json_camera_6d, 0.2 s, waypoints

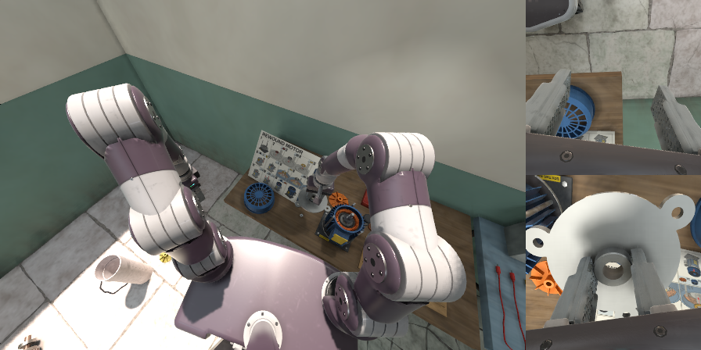R 219 96 758, -1 56 83, -98 -17 11, 35. L -274 68 704, 0 57 82, -72 -57 40, 80. Base. Camera 914, 0 -57 -82
{"right": {"position": [0.219, 0.096, 0.758], "rotation": [-0.198, 0.811, -0.551, -0.980, -0.168, 0.106], "gripper": 0.035}, "left": {"position": [-0.274, 0.068, 0.704], "rotation": [-0.694, 0.594, -0.406, -0.720, -0.571, 0.396], "gripper": 0.080}, "base": [0.000, 0.000, 0.000]}

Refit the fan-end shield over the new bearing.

{"right": {"position": [0.275, 0.102, 0.724], "rotation": [-0.344, 0.773, -0.533, -0.939, -0.281, 0.199], "gripper": 0.025}, "left": {"position": [-0.274, 0.068, 0.704], "rotation": [-0.695, 0.593, -0.407, -0.719, -0.572, 0.394], "gripper": 0.080}, "base": [0.000, 0.000, 0.000]}
